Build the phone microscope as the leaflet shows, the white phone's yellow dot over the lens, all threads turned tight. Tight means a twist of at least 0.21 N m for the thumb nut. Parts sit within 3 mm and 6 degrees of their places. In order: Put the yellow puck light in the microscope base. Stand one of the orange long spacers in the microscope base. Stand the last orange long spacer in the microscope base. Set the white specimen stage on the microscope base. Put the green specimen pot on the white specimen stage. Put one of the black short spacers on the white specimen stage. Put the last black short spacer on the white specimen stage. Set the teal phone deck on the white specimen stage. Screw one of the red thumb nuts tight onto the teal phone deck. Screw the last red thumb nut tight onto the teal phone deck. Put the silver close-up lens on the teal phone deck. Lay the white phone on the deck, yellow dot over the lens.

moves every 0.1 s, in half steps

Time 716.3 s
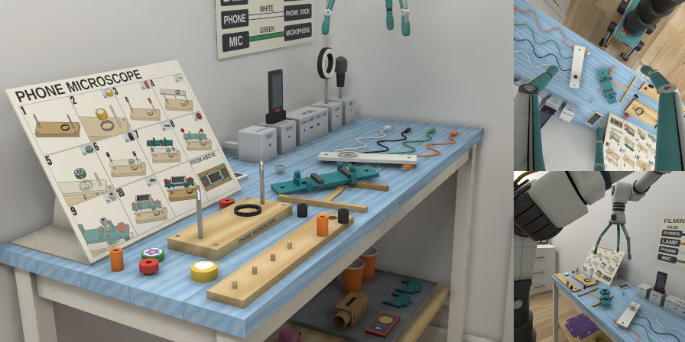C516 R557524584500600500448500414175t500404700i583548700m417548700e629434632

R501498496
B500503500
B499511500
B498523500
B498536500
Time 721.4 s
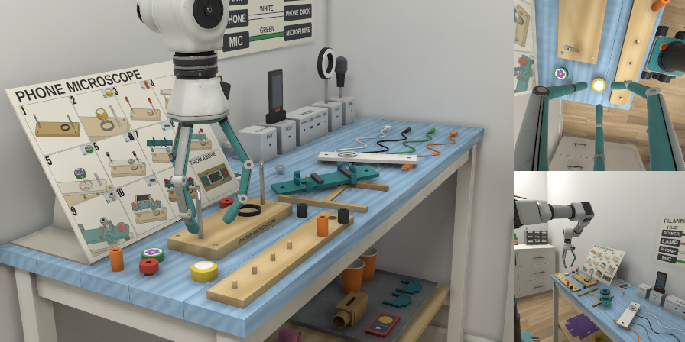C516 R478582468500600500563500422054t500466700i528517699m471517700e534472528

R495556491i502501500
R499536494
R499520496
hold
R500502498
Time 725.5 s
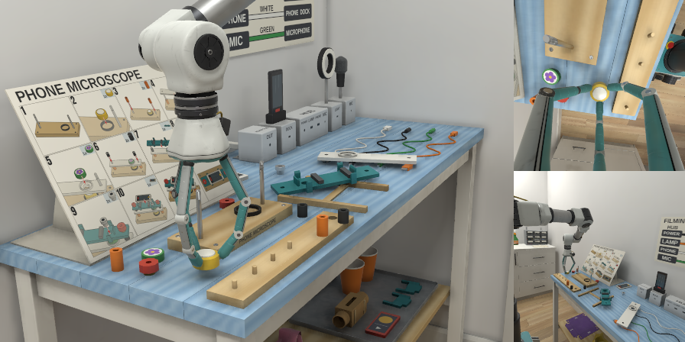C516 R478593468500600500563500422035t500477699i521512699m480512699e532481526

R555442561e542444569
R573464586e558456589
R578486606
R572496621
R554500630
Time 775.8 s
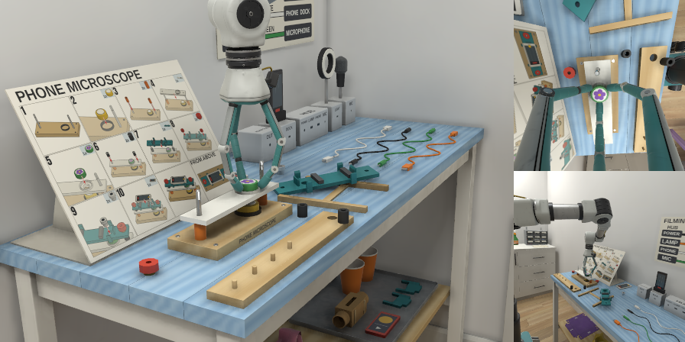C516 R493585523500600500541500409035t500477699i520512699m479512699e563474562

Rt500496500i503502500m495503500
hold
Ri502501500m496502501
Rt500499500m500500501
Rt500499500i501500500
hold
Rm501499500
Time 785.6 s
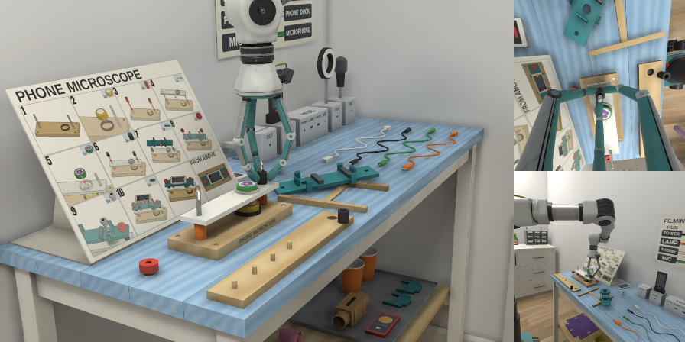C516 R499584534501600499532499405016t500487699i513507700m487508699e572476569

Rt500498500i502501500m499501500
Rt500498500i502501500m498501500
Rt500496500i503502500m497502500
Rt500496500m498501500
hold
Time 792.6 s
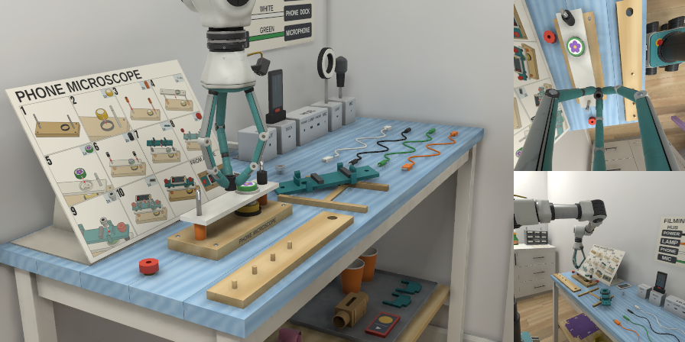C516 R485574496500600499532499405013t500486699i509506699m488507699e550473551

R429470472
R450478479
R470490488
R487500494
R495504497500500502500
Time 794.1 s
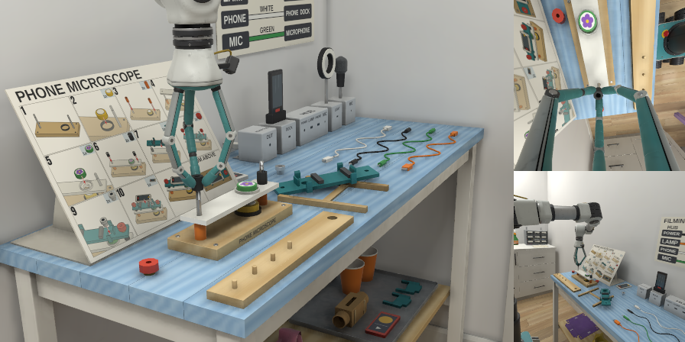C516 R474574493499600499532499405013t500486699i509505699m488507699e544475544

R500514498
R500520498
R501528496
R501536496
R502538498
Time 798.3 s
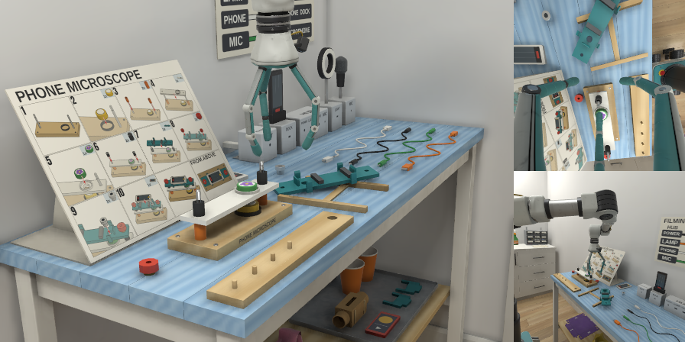C516 R508572543502600505532504405091t500448700i545526700m455526699e584470573

R582506619506502497500
R581508613506502497500
R571520599506500497500
R556534577
R535542547504500497500
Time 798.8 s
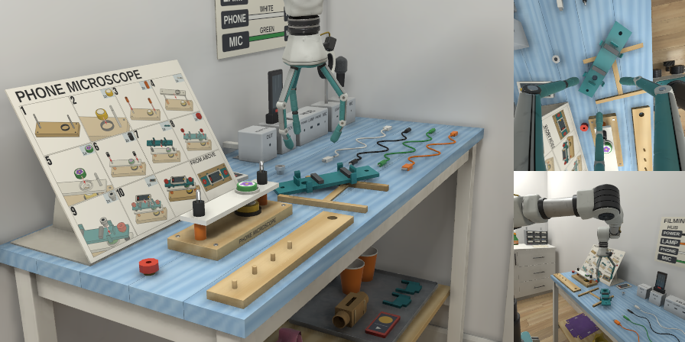C516 R522575564503600508531507405091t500448700i545526700m455526699e601472579

R518540526
R507528509
R502516502
R502508498
hold
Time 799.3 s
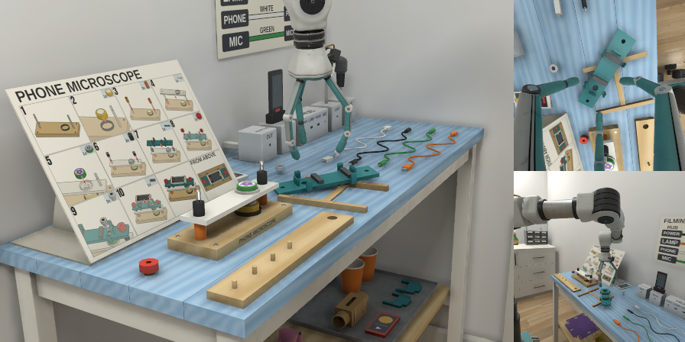C516 R525581568504600509531507405091t500448700i545526700m455526699e602474579

hold
hold
hold
R501516494502500500500
R501534490
R502550488504500499500e477514497
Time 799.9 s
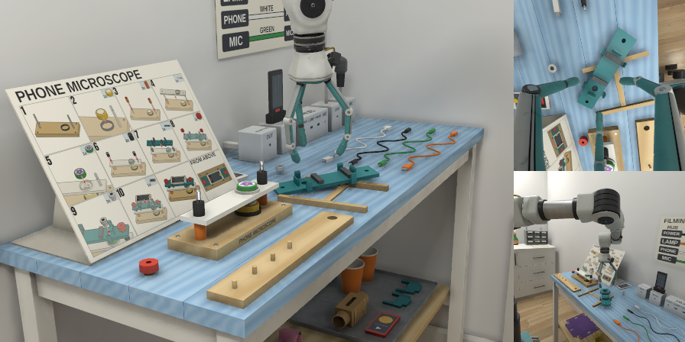C516 R525583567504599510531508405091t500448700i545526700m455526699e601475579

R500552488504500499500e477518497
R503548492e484516498
R503542495
R502536500
R502534502e500530502
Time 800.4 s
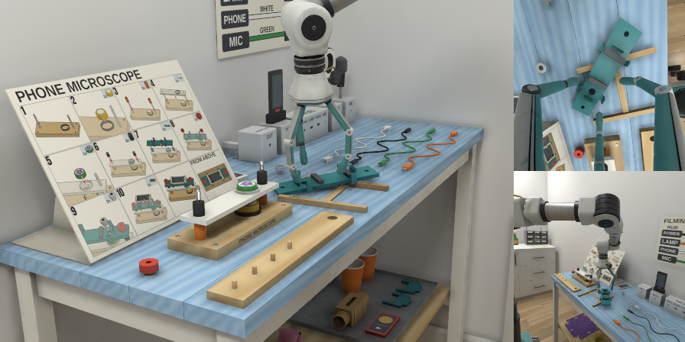C516 R525592566504599511531509405091t500448700i545526700m455526699e598478579

R502532502e505534503
R502530502e505536503
R502526502e502528502
R502520502e502520502
hold
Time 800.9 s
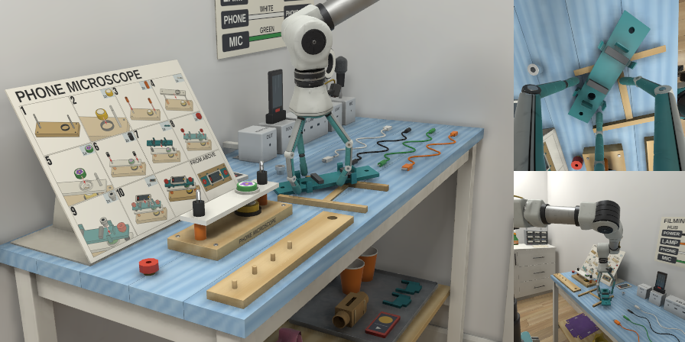C516 R525598567504599511531509405091t500448700i545526700m455526699e598483579

hold
hold
R499498496t500502500i498498500m503498500
Rt500505500i496497500m504497500
Rm504497500
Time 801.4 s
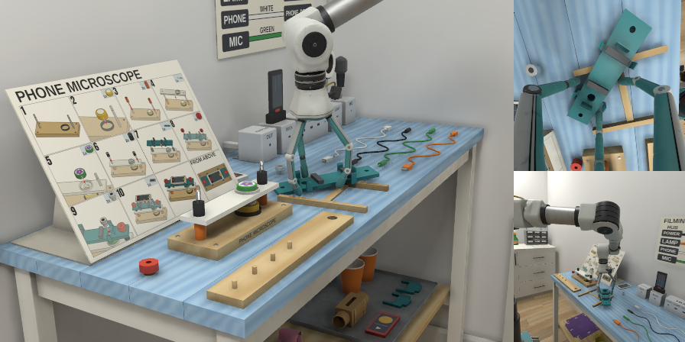C516 R525599567504599511531509405085t500451700i542524700m458524699e598484579

Rt500505500i496498500m504498500
Rt500505500i496498500m504498500
Rt500505500i496498500m504498500
Rt500505500i496497500m504498500
Rt500505500i495497500m504498500
Rt500505500m504498500
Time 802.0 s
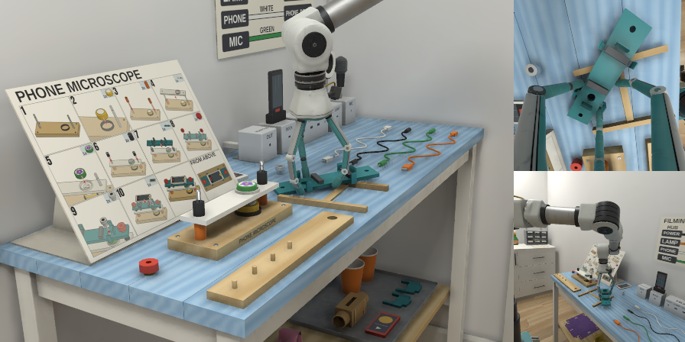C516 R525599567504599511531509405070t500459700i536521700m464521699e597484579

Rt500500499i500500499m504497500
Rm504497500
Ri501500500m504497500
Rt500505500i495496500
Rt500513499i486492498m510493498
Rt500519497i479488496m517488496
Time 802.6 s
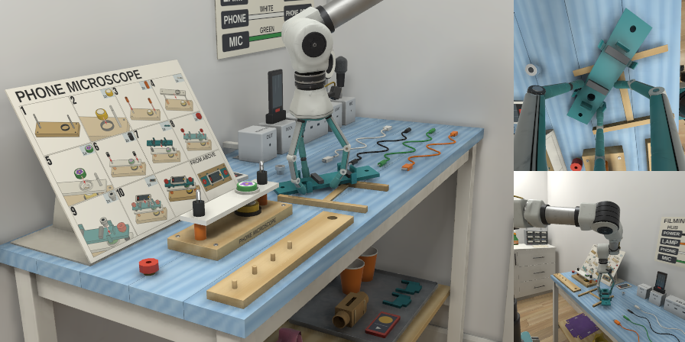C516 R525599567504599511531509405065t500459699i532520699m468520700e597484579

Rt500519497i482487496m519487495
Rt500522496i488486497m518483495
Rt500520496i494487497m515482495
Ri494487497m513481495
Ri494486497m512480495
hold
Ri495487497m511479495
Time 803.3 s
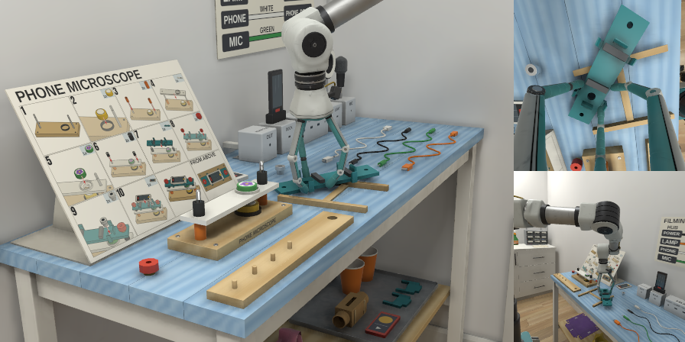C516 R525599567504599511531509405057t500459699i525517698m473519699e597484579

hold
R502494498i496487498m510479495
R502476498
R502452498i498487498m510480495
R500418498
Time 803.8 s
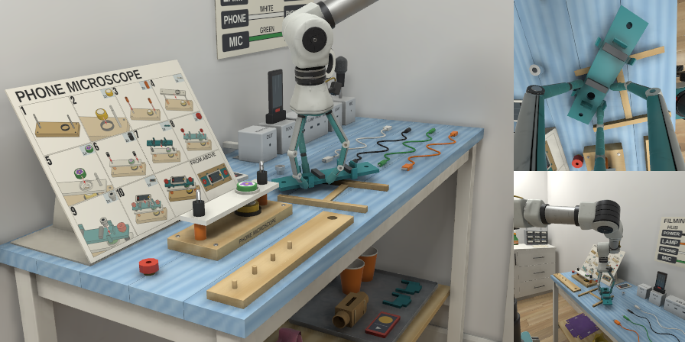C516 R526596567504599511531509405057t500458699i525516698m473518698e598483579

R497392494
R487376482i498487498m508480496
R477378467502494500500
R474404461500466500500e493460493
R477436465500434500500i499486498m508481496
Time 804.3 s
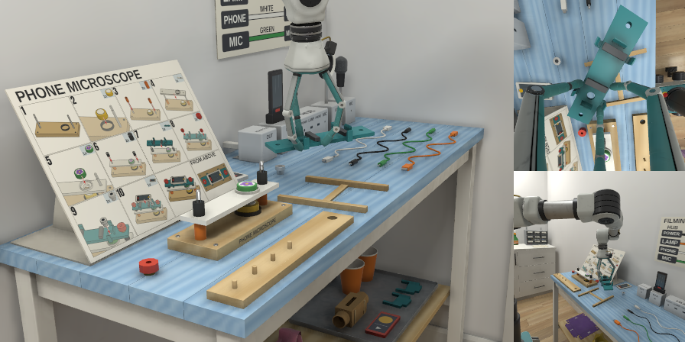C516 R523577564503599512535510407057t500457699i525516698m473518698e601475579

R481462468498410498500
R482476472498400498500
R479484471498396498500
R477488467498396500500e500504500
R474490463498396500500e498502500
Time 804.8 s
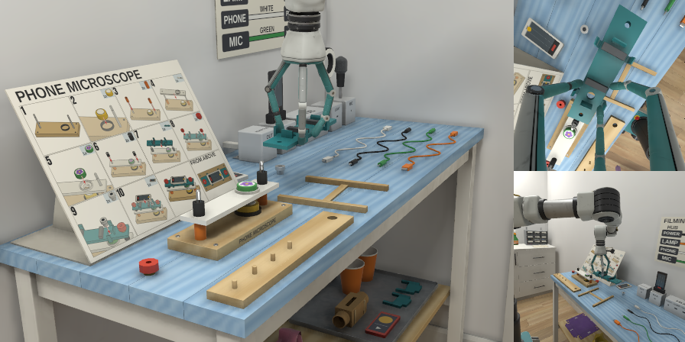C516 R518572558497599510583508445057t500457699i526515698m473518698e601473579

R472490462498396500500e490500498
R470492458498396498500
R468494458498396498500
R465494457498396498500
R465494457500396500500
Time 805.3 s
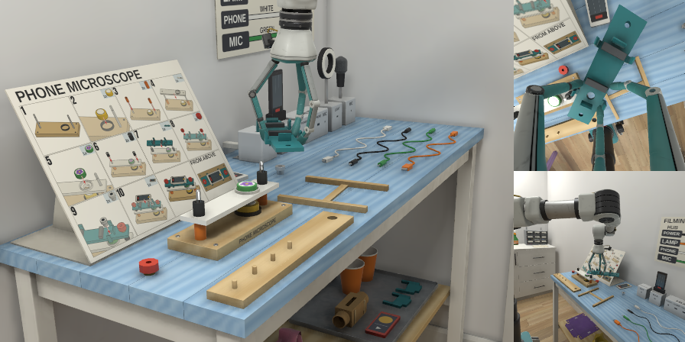C516 R511571550493600503598506518057t500457699i526515698m473517698e597473578

R465494455500396500500e469506493
R465494455500396500500
R465494455500396498500
R465496457502396498500
R465496455502396498500
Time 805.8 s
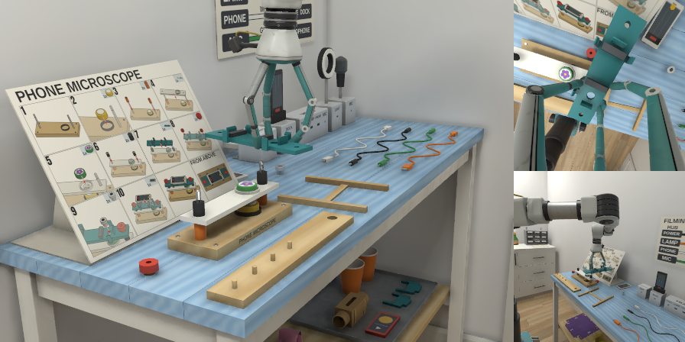C516 R504571542494600498564505577057t500457699i526515698m473517698e589475576

R463494455502396498500
R465494455502396498500e449510481
R465494455502396500500e448506479
R465494455502396500500t499523496i499488498m509482496e450506479
R465492455502396500500e450506477
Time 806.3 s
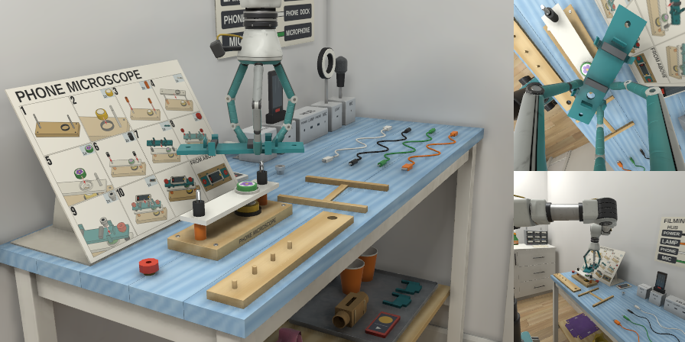C516 R497570533497600496500504600057t500457699i526515698m474518698e579476572

R465494453502396500500e446508474
R465494453502396500500
R465494453502396500500
R467496454502400500500
R472498462502410502500
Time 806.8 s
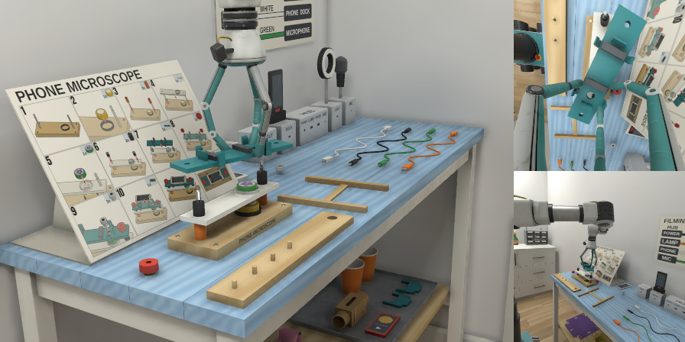C516 R491570525501600497437503578057t500457699i526515698m474518698e569477567

R479500471502424502500
R485508480502450502500
R490516485502472500500
R494520489
R497516492500496500500
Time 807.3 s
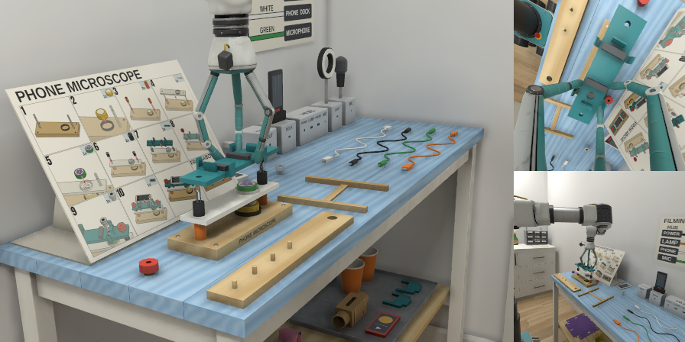C516 R488572522501600498418502557057t500457699i526515698m474518698e564479564

R499510494
hold
R502502498
hold
hold
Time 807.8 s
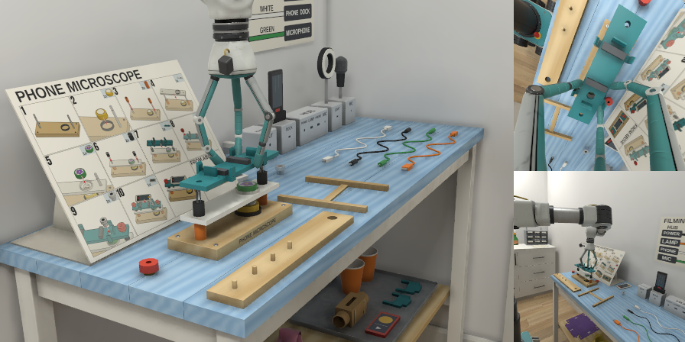C516 R488574522501600498418502557057t500457699i526515698m474518698e564480564

hold
R500504498498500500500
R498510500496502501500
R498514500
R498512500
R500512498
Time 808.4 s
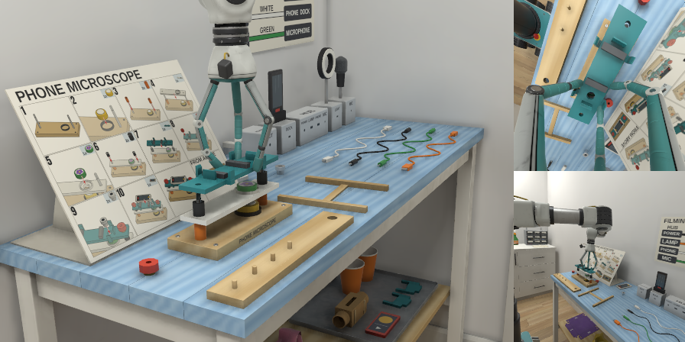C516 R488576522501600496418503557057t500457699i526515698m474518698e564482564

R500510498
R501510496
R501510496
R501508496
R502508498
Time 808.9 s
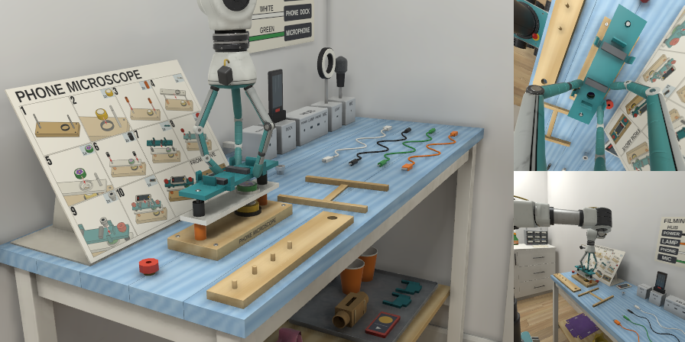C516 R488578522501600496418503558057t500457699i526515698m474518698e564483564

hold
R500502498
hold
hold
hold
R502502498
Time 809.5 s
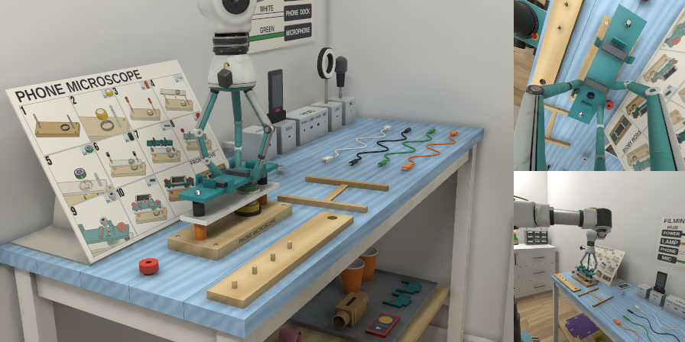C516 R488579522501600496418503558057t500457699i526515698m474518698e564484564

R502504498
R502508498
R500506498
R502504498
hold
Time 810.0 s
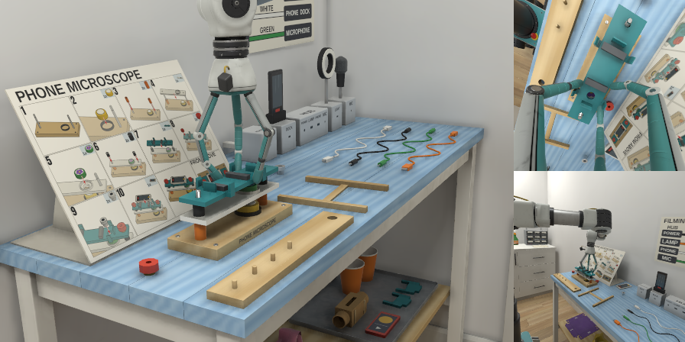C516 R488581522501600496418503558057t500457699i526515698m474518698e564485564

R502500498
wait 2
Rt499512498i499494499m505491498
Rt500501500i499500500m500500501
Rt500499500i501500500m499500500
Rt500499500i502501500m498500500
Rt500499500i503501500m498500500
Rt500498500i503501500m497501500
Rt500495500i509505500m489504500
Ri510505501m487504501
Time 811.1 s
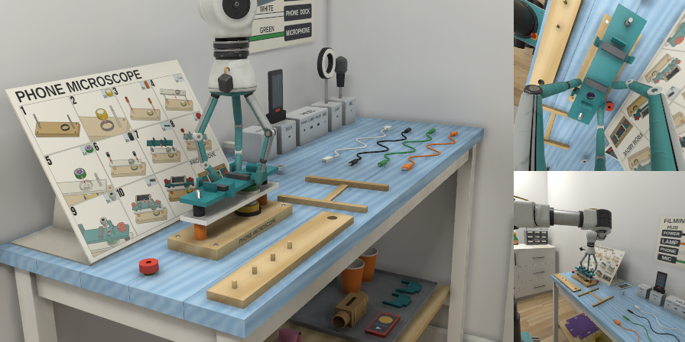C516 R488581522501600496418503558067t500452699i531518698m469521699e564485564

Rt500499500m491502501
Rt500502501m498500501
Rt500504500i501501500
Rt500504500
hold
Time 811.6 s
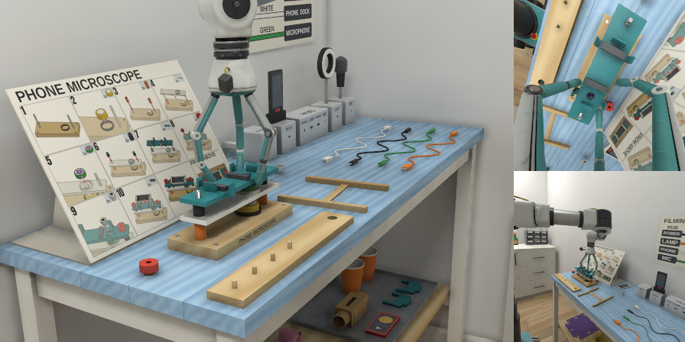C516 R488581522501600496418503558077t500454699i539522699m461522700e564485564

hold
hold
R499478496e500486500
R499456494
R494428485
R485416470t500503500i498499500m503499500
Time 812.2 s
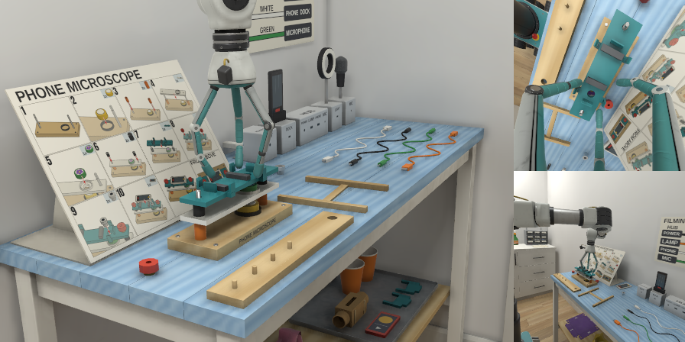C516 R487578522501600496418503558077t500455699i539522699m461522700e564482564

R465430441500498500500t500508500i493496500m507496500
R446458411502496500500t500512500i490494500m511494500
R433490389502494500500t500512500i490494500m511494500
R427510377504494501500t500502500i498499500m503498499e406508413
R425520374t500507498i491495498m509494497e407514405
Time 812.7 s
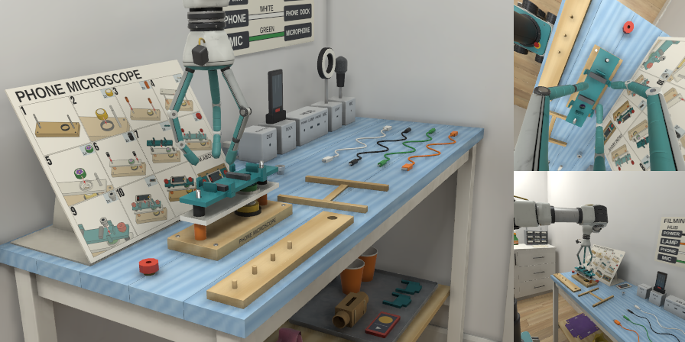C516 R478569506501600497417502556051t500468699i528516699m473516700e552479554

R425522374502496502500t500503500i496498500m502498500
R425524374502496502500t500505499i495497499m505497499
R427528373502494502500t500509498i489494497m512494497
R430538379502494502500t500501500i498499500m502499500
R437552390502494502500t500497502i503502502m495503502
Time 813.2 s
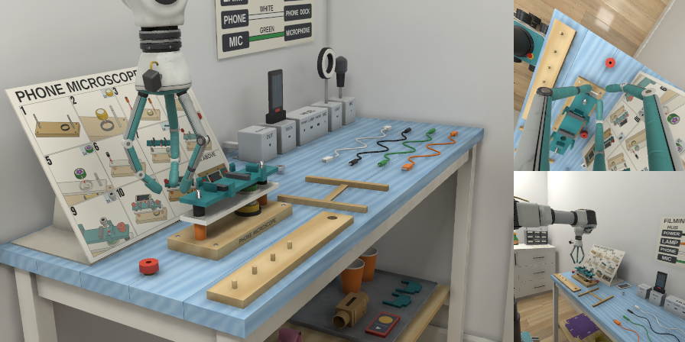C516 R463574483501600499415501553028t500477697i517510697m484510697e535483532

R451566416
R467574442503498504500i504502501
R483566468
R494550485
R499532494500500502500
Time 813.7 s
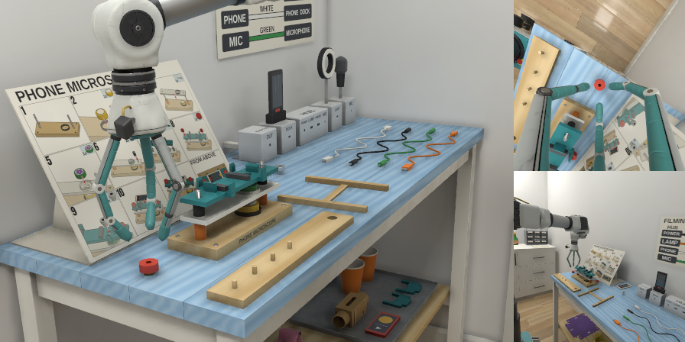C516 R456587472500600500414500552044t500471700i525514700m475514699e529492519

R501518496
hold
R500504498
hold
hold
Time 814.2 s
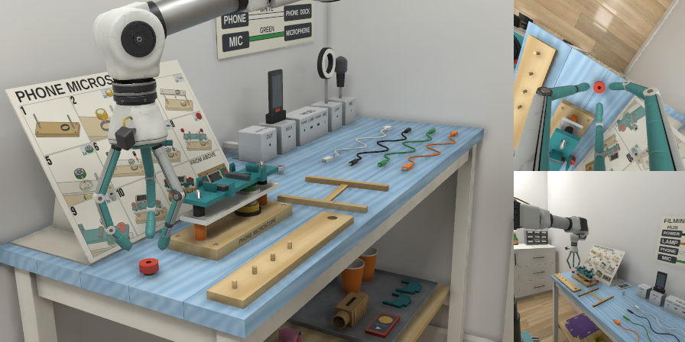C516 R456590472500600500414500551044t500471700i525514700m475514699e529494519

R502498498
hold
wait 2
R502514498
R502530498
R502544498
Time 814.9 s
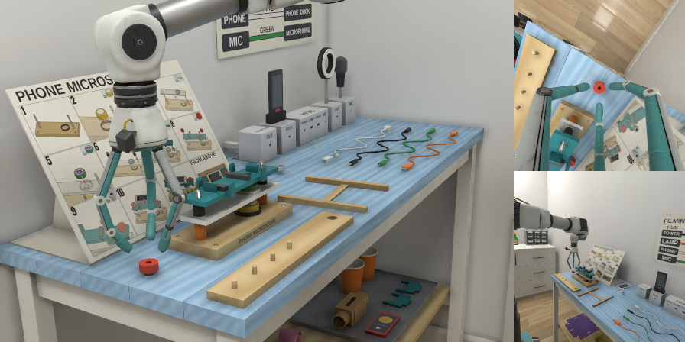C516 R456591472500600500414500551044t500471700i525514700m475514699e529495518

R502546498
R502542498
R502532498
R502520498
hold
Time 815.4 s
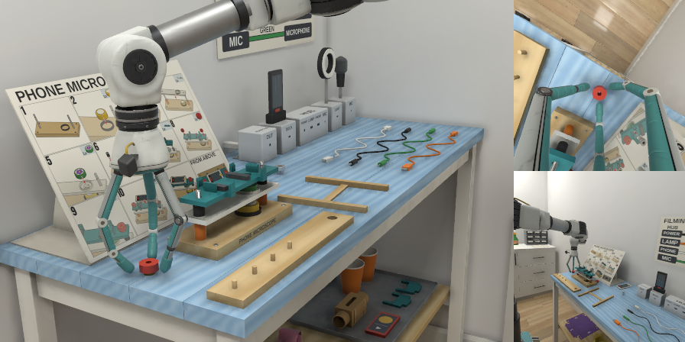C516 R456599472500600500414500551044t500471700i525514700m475514699e529499517

hold
Rt500504500i497499500m502498500
Rt500506500i496498500m504497500
Rt500506500i496497500
Rt500506500i496497500m504498500
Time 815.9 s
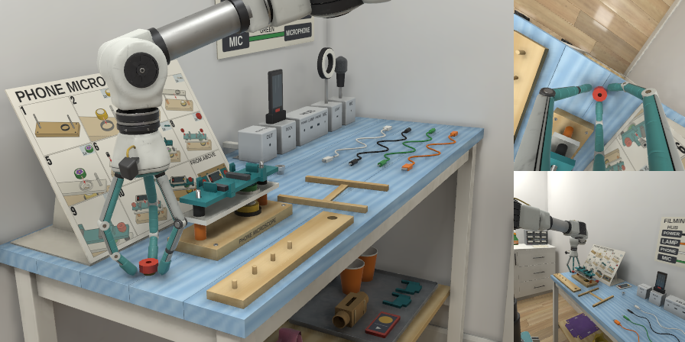C516 R456600472500600500414500551035t500477700i521512700m479512699e529500517

Rt500506500i496497500m504498500
Rt500506500i495498500m504498500
Rt500506500i496498500m504498500
Rt500503499i497498499m503498499
Rt500508497i491494497m510494497
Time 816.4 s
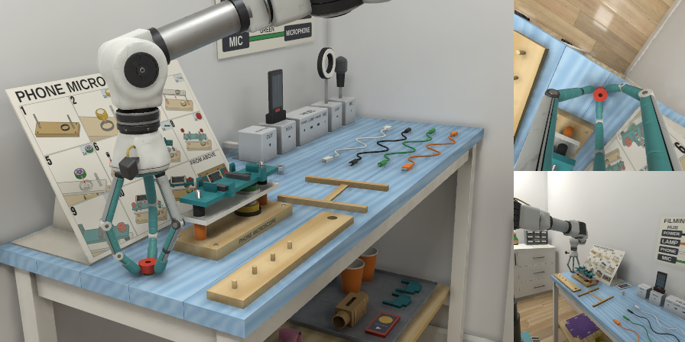C516 R456599472500600500414500551026t500483700i518510700m482511700e529500517

Rt500512495i484490494m516490494
Rt500514495i482490493m518489493
hold
Rt500512496i481490493
hold
hold
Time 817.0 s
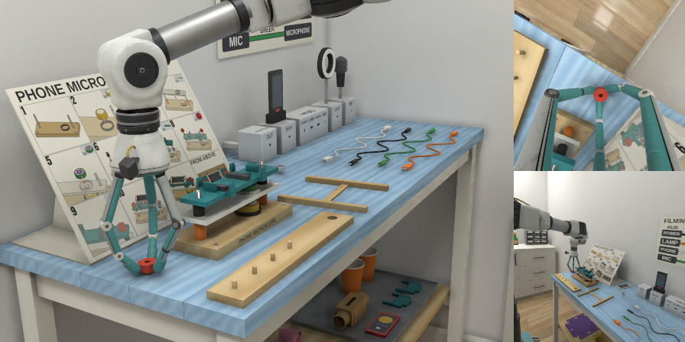C516 R456600472500600500414500551024t500485699i517510699m483510699e529500517

R500478498
R502456500
R509428509500498500500
R519412517500494500500
R529412530500480500500
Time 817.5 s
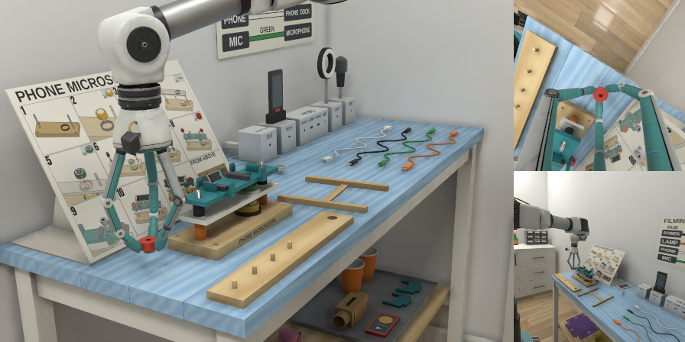C516 R458590473499600500413500550024t500485699i517510699m483510699e529494520

R538420541500466502500
R548428553500456502500e535446576
R556430563500452502500
R561430568500450502500
R560434566500450502500i481491493m518490493
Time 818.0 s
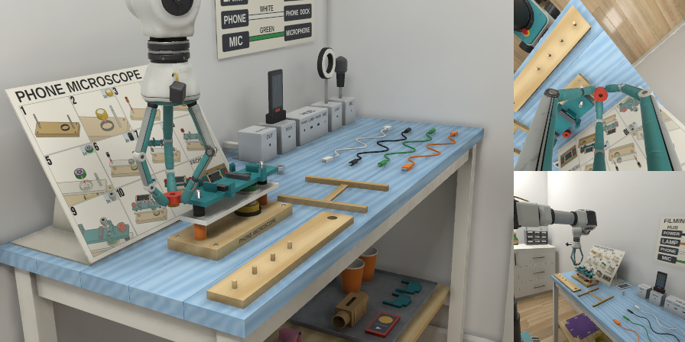C516 R467576484497600500403497523024t500485699i517510699m483510699e537483536

R551442559500454500500
R541456546500460500500
R529478530
R519498519
R511510508
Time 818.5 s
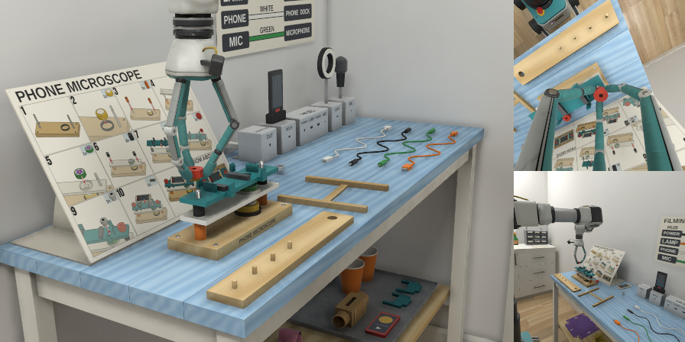C516 R474570492497600499400497503024t500485699i517510699m483510699e545479546

R507512503
R502510500
R502506498
hold
R502502498t500511496m519491493
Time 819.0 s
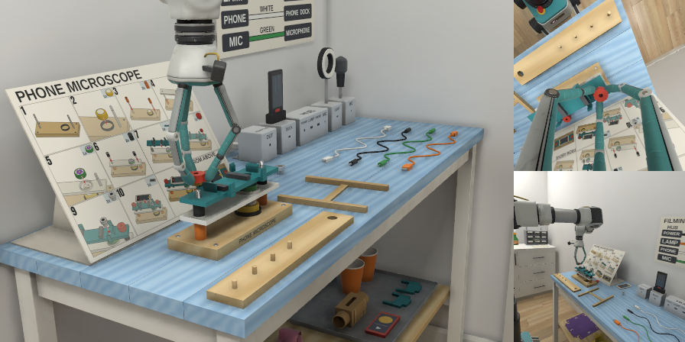C516 R474572493497600499400497502024t500485699i517510699m483510699e545480547

hold
hold
hold
R502504498
R502510498502498502500
R502514498
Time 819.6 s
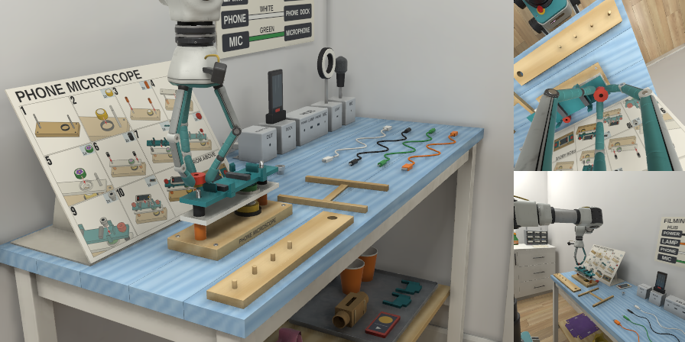C516 R474573493497600499400497502024t500485698i517510699m483511699e545481547

R500514498
R500514498500500500500
R500512498t500510497i480492492
R500512498
R500512498
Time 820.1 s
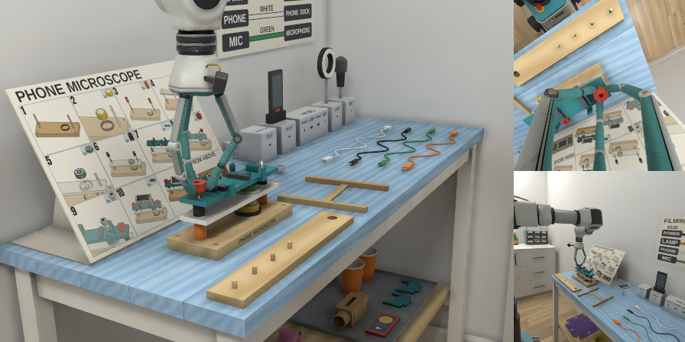C516 R474576493497600499400497502024t500485699i517510699m483511699e545482546

hold
hold
R500502498
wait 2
R500502498500526500500t500518494i471487488m527486488
R499502496500556500500t500525490i463483482m535481483
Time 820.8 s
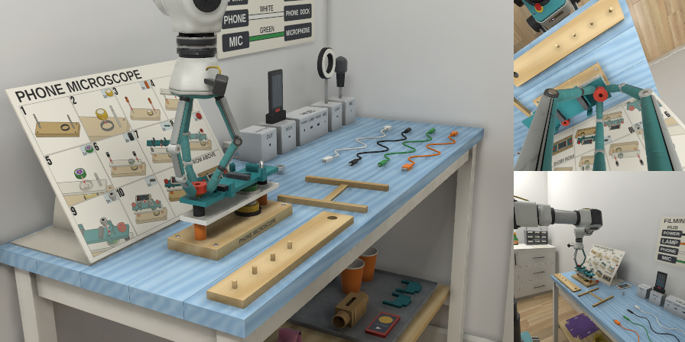C516 R474577493497600499400497504023t500485699i517509699m484510699e545483546

R499502496500596500500i462483482m536481483
R499502494500624500500i461484482m535480483e493490491
R497502494500644500500
R497502494500654500500
R495500495500658500500
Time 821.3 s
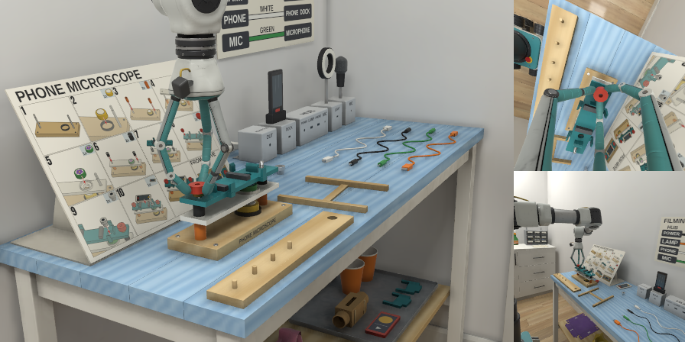C516 R474577492497600501431497572022t500485698i517509699m484510698e543481545

R495502497500658500500
R495502497500658500500e490492485
R496502499502658500500
R496502499502658500500
R496502501500658500500
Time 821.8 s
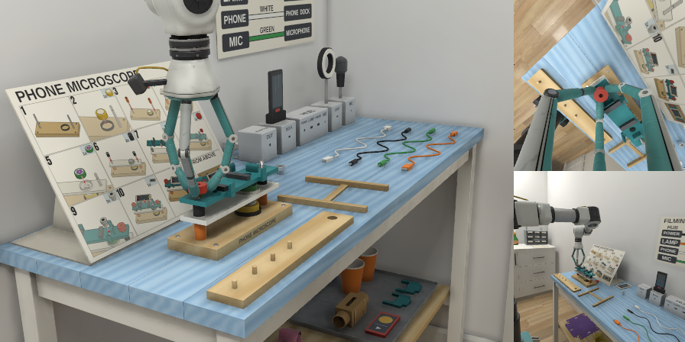C516 R473577492500600503527497596022t500486698i516509699m484510699e541479542

R498502500500658500500
R498502502500658500500e497492494
R498502502500658500500
R500502502500658500500
R500502502500660500500
